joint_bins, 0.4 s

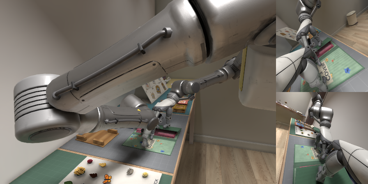R joints 19 60 -55 126 59 -30 -4, 444 -136 37, -2 32 -95, 45 85 27, 12, tips 16 30 122, 18 70 124, 7 47 80, -11 43 71. L joints 58 36 -97 113 33 -35 31, 456 -46 5, 1 -2 -100, -19 98 -2, 24, tips 15 -23 122, 17 -79 124, 7 -47 80, -11 -43 71. Torso joints 782. Camera 97 542 426, 55 -79 -27, -83 -56 -4

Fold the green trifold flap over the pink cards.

86 104 161 129 69 111 186 31 128 128 128 128 128 128 128 128 128 128 128 128 128 128 128 128 128 128 128 61 128 129 128 128 129 127 128 128 128 128 128 128 128
